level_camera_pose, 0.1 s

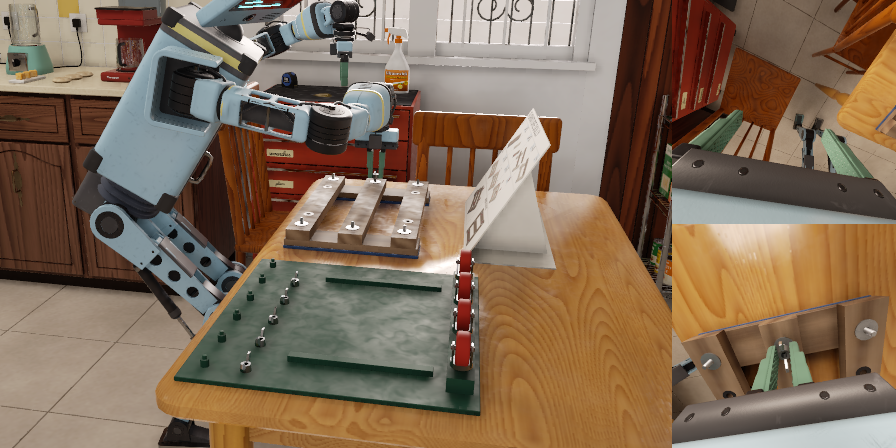R 115 507 1864, 0 100 0, 98 0 -17, 17. L 30 319 2304, 1 100 0, 2 0 -100, 110. Base. Camera 1338, 1 33 94, 100 -2 0
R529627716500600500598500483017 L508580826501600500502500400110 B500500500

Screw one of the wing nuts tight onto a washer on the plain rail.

R529627716500600500599500483008
